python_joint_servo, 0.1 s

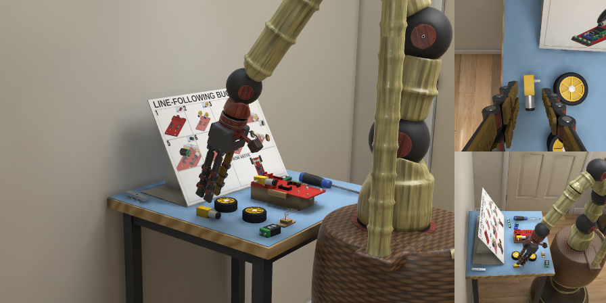R joints -24 -9 28 127 -24 17 43, 443 145 75, 34 2 -94, 5 -100 0, 35. Torso joints 127. Camera -536 1262 534, 62 -75 -24, -77 -64 1
arm.servo_j([-0.412, -0.150, 0.488, 2.210, -0.427, 0.292, 0.757])
arm.gripper.move(0.035)
torso.move(0.127)

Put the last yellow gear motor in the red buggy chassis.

arm.servo_j([-0.415, -0.148, 0.505, 2.204, -0.446, 0.281, 0.778])
